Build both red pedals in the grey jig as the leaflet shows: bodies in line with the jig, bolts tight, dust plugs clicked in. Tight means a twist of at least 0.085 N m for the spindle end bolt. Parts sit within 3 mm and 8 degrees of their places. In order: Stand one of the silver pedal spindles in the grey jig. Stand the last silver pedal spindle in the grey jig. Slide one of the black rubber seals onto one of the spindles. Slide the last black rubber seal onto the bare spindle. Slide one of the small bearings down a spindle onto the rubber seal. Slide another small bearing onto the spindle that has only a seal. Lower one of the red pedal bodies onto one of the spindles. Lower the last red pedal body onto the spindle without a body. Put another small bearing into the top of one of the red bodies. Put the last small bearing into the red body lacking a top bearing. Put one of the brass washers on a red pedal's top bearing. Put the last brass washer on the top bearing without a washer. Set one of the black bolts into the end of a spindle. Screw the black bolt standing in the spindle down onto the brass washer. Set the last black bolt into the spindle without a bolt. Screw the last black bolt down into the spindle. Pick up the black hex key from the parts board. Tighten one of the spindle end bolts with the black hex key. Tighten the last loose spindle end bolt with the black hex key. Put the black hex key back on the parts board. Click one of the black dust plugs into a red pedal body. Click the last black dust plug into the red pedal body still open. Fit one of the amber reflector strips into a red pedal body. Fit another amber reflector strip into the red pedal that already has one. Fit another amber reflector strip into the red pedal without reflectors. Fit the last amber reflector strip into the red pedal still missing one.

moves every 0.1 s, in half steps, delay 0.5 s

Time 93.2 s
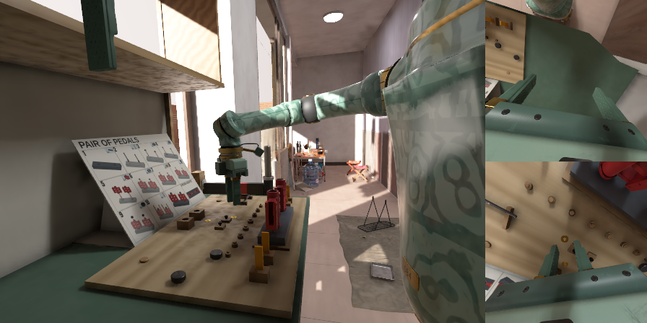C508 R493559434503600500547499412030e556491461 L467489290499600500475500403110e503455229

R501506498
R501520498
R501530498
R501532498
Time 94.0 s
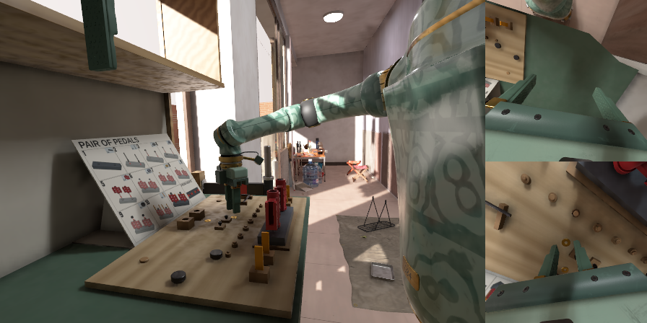C508 R492565434502600500549500413030e556494461 L467489290499600500475500403110e503455229

R502498501501500498485
hold
R500500500500500500500
hold
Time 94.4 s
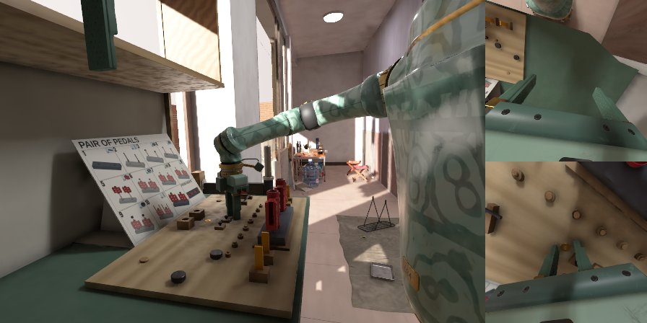C508 R493569434502600500549499413030e555496460 L467489290499600500475500403110e503455229

R503492499500502500500
R507480497500506500500
R517464496500512500500
R533448492500522500500
R544442490500530500500
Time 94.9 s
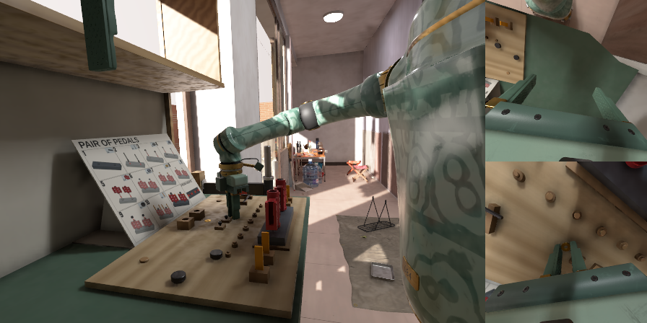C508 R493569434502600501549499413018e555496460 L467489290499600500475500403110e503455229

R545446488500534500500
R545452488498536499500
R542454489499536497500
R542456489501536498500
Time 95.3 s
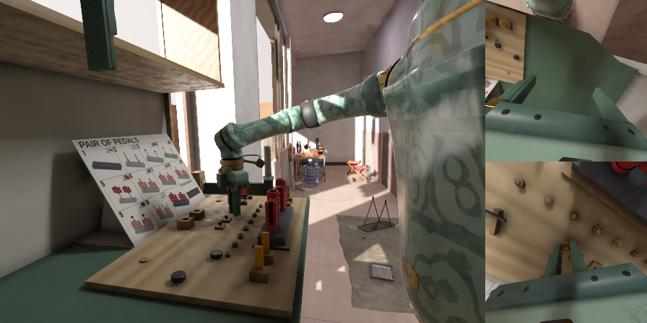C508 R494565433502600501545500411018e557494461 L467489290499600500475500403110e503455229

R544458490500536500500
R547458489498536499500
R551456487499536497500
R553456486499532497500
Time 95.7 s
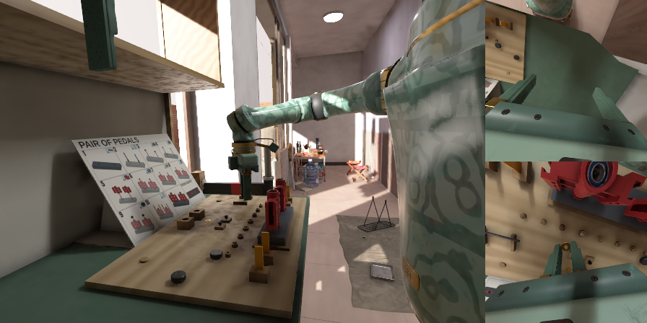C508 R503553431501600500521500402018e565488465 L467489290499600500475500403110e503455229

R553462486499528497500
R544478490501520498500
R528500494500510500500
R511510497498504499500
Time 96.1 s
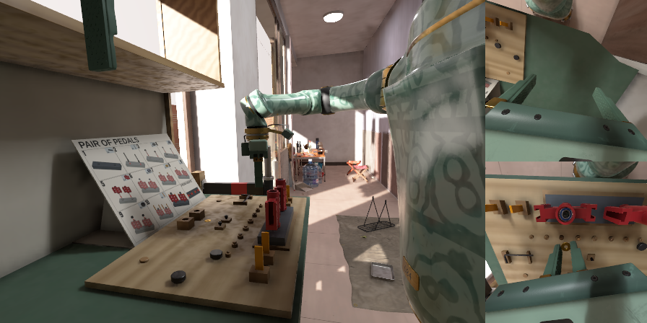C508 R513544429501600500495500400018e572484467 L467489290499600500475500403110e503455229

R503508499
hold
hold
R507504497
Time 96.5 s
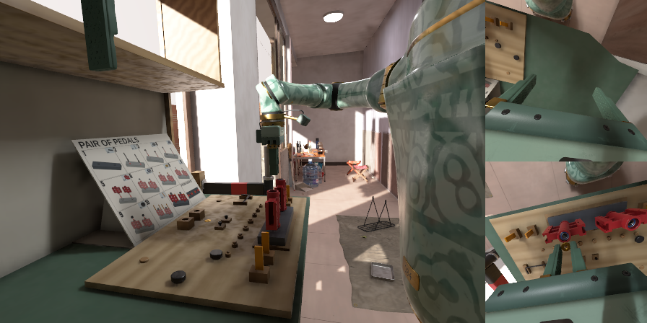C508 R523536426502600501474501403018e580481468 L467489290499600500475500403110e503455229

R512508496
R509508496
R504506498
hold
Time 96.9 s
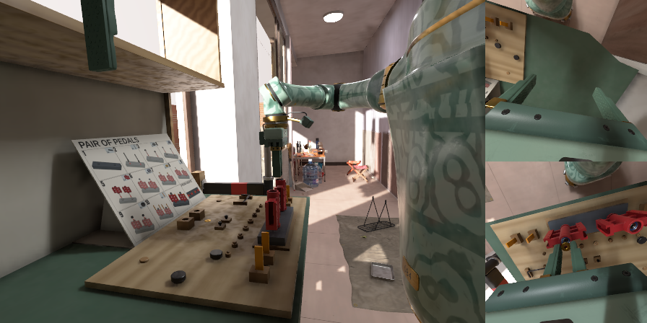C508 R524538426502600500473501404018e581482468 L467489290499600500476500403110e503455229

hold
R502500501
hold
R500500500500500500513
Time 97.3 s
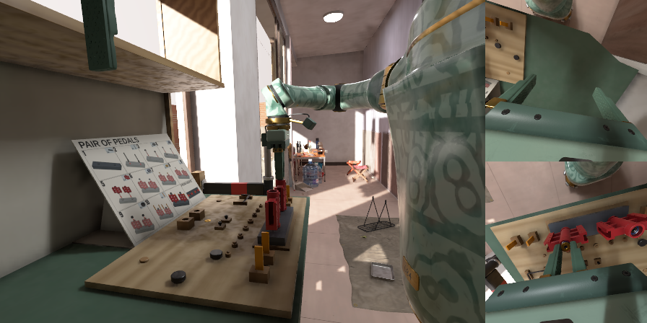C508 R526539425502600500473501404018e582482468 L467489290499600500475500403110e503455229

hold
hold
R503498499
R500496500
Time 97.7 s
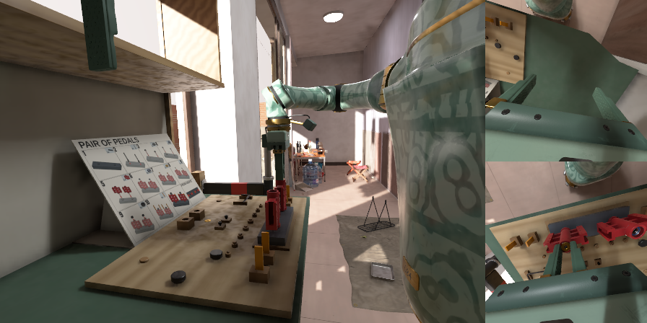C508 R526540425502600500473501404018e582483468 L467489290499600500475500403110e503455229

R496490500
R486484500
R456492503e463484496
R427508507
R410522508
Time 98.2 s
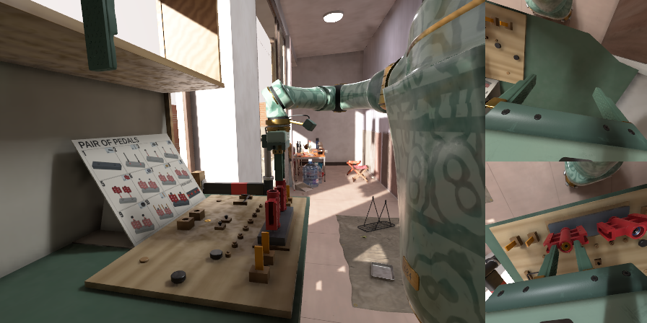C508 R526540425502600500473501404031e582483468 L467489290499600500475500403110e503455229

R403532508
R401536507
R403540508
R403542508
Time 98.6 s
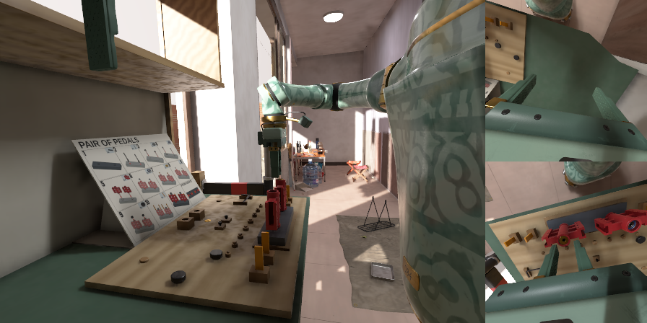C508 R521538425502600500473500404031e578481468 L467489290499600500476500403110e503455229

R406546507
R413550507
R423552506
R450544504
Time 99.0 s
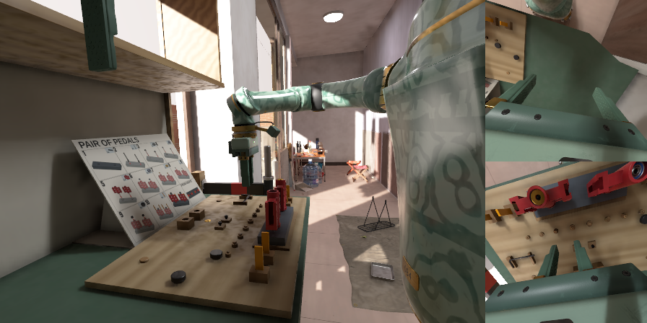C508 R501544427503600500473501404031e561482463 L467489290499600500475500403110e503455229

R477534502
R494518501
R500506500
hold
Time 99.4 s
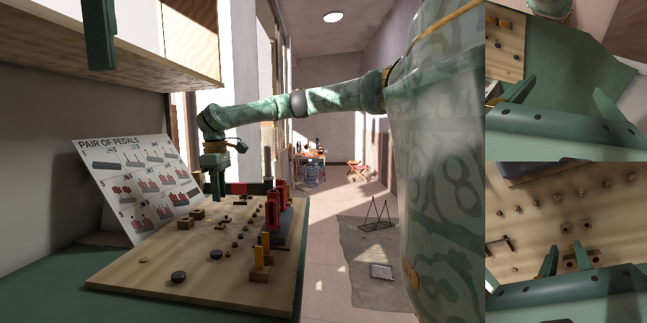C508 R481554429503600500473501404031e545487455 L467489290499600500475500403110e503455229

hold
R500514500
R500528500
R501532498
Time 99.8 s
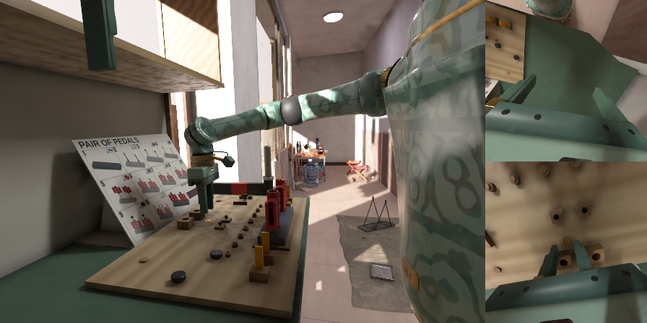C508 R474562430503600500473501404031e539492450 L467489290499600500475500403110e503455229

R501528498
R501516498
hold
R502498501
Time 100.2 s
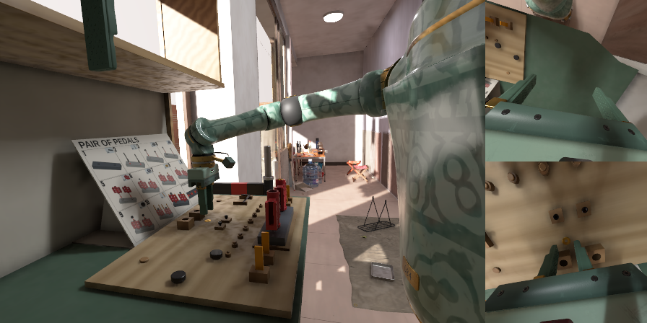C508 R474563430502600500473501404031e539492450 L467489290499600500475500403110e503455229

hold
hold
hold
R500500500502500501484
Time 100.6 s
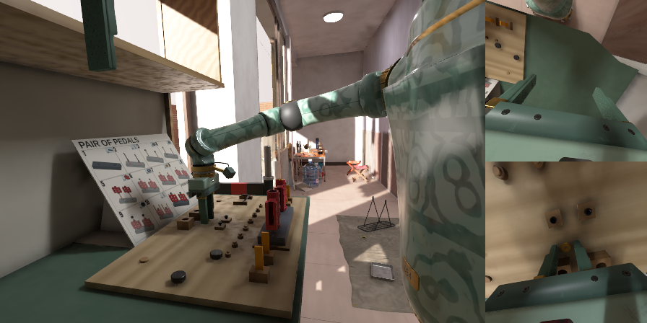C508 R474569429502600500473501404031e539496450 L467489290499600500475500403110e503455229

hold
R501498498500500500500
hold
R504492498
R508480495
R518464486
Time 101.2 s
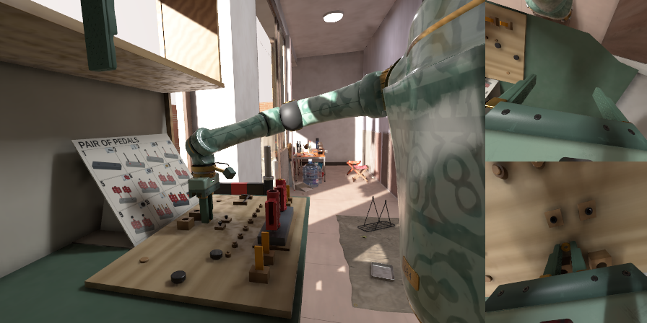C508 R473569430502600501473502404018e539496450 L467489290499600500475500403110e503455229

R536450468
R553442457
R561440451
R564442446
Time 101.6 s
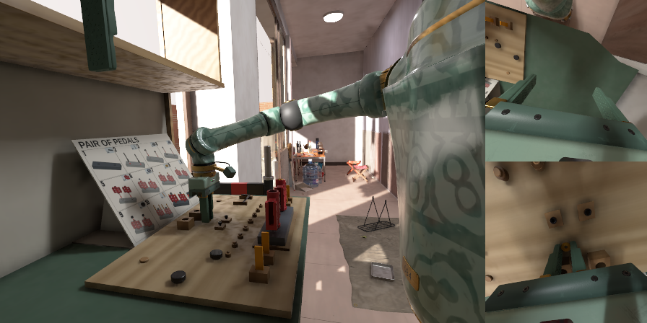C508 R474568429502600501473501404017e539495450 L467489290499600500475500403110e503455229

R565446444
R567448445
R568450444
R569452442
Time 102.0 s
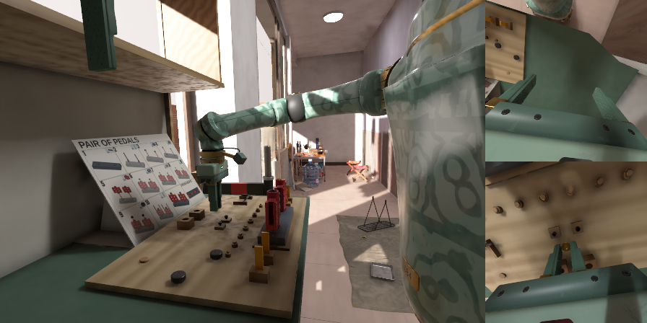C508 R482557422501600501473502404017e543490454 L467489290499600500475500403110e503455229

R569454442
R567462445
R558474452
R543490465
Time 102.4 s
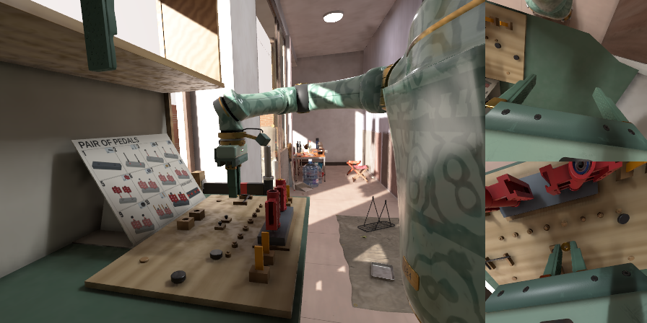C508 R496546411501600501473502404017e548482457 L467489290499600500476500403110e503455229

R523508482
R510514492
hold
hold
